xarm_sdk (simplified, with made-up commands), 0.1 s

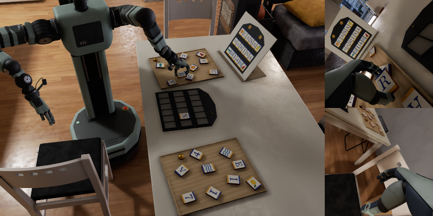R 427 -303 131, 0 0 -100, 94 34 0, 66, tips 13 0 105, 20 79 105, 5 79 105, -8 34 56. L 298 462 55, -3 3 -100, -9 -100 -3, 51, tips 13 -7 105, 20 -71 106, 5 -71 106, -8 -34 49. Base. Camera 1476 -164 1170, -63 27 -73, 39 92 0
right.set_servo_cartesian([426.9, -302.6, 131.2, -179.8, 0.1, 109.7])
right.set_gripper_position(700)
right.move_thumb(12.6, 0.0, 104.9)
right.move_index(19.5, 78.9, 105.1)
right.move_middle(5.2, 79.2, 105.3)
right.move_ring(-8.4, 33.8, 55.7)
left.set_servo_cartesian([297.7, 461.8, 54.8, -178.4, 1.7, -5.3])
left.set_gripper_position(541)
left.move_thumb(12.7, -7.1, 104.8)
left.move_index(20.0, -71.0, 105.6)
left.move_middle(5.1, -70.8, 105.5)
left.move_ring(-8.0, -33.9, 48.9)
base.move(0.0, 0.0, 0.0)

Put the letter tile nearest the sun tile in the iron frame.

right.set_servo_cartesian([426.9, -302.6, 131.3, -179.8, 0.1, 109.6])
right.set_gripper_position(704)
right.move_thumb(12.7, -0.2, 104.9)
right.move_index(19.5, 79.6, 105.0)
right.move_middle(5.2, 79.4, 105.3)
right.move_ring(-8.1, 33.8, 56.0)
left.set_servo_cartesian([350.2, 438.1, 55.7, -177.6, 2.5, -7.7])
left.set_gripper_position(385)
left.move_thumb(13.3, -20.7, 103.8)
left.move_index(19.2, -65.1, 105.5)
left.move_middle(5.0, -62.1, 104.3)
left.move_ring(-8.0, -34.9, 48.0)
